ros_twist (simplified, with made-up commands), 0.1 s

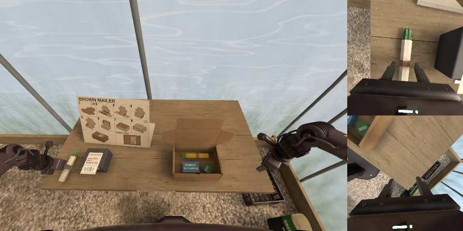R 388 -412 975, 9 0 -100, 70 -71 6, 60. L 414 588 857, 21 -1 -98, -1 -100 0, 51. Base. Head 0 49. Camera 132 1 1618, 65 0 -76, 0 -100 0

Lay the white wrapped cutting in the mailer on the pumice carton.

right_twist: {linear: {x: 0.004, y: 0.001, z: -0.001}, angular: {x: 0.00, y: 0.00, z: 0.00}}
right_gripper: {position: 0.060}
left_twist: {linear: {x: 0.010, y: 0.006, z: -0.063}, angular: {x: -0.06, y: 0.03, z: 0.02}}
left_gripper: {position: 0.048}
cmd_vel: {linear: {x: 0.000, y: 0.000}, angular: {z: 0.00}}
head: {pan: 0.00, tilt: 0.00}
